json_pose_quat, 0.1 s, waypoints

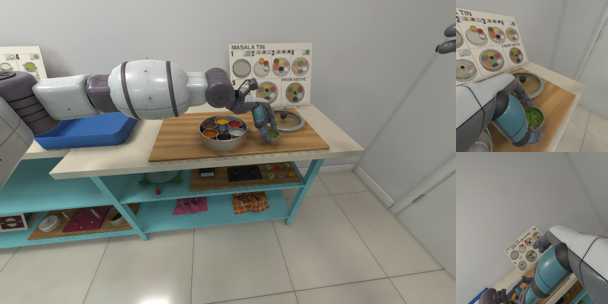R 593 -227 1213, 29 90 -32, 95 -30 5, 119, tips 21 -14 152, 30 130 154, 6 130 155. L 775 5 913, -12 -57 -81, -98 21 0, 31, tips 21 -22 153, 22 -94 155, 9 -54 90. Camera 257 22 1244, 73 20 -65, 27 -96 0
{"right": {"position": [0.593, -0.227, 1.213], "rotation": [0.331, -0.646, -0.493, -0.480], "gripper": 0.119, "thumb": [0.021, -0.014, 0.152], "index": [0.030, 0.130, 0.154], "middle": [0.006, 0.130, 0.155]}, "left": {"position": [0.775, 0.005, 0.913], "rotation": [0.238, 0.598, -0.741, 0.190], "gripper": 0.031, "thumb": [0.021, -0.022, 0.153], "index": [0.022, -0.094, 0.155], "middle": [0.009, -0.054, 0.090]}}

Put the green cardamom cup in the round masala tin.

{"left": {"gripper": 0.016, "thumb": [0.022, -0.030, 0.153], "index": [0.023, -0.086, 0.154], "middle": [0.009, -0.054, 0.088]}}
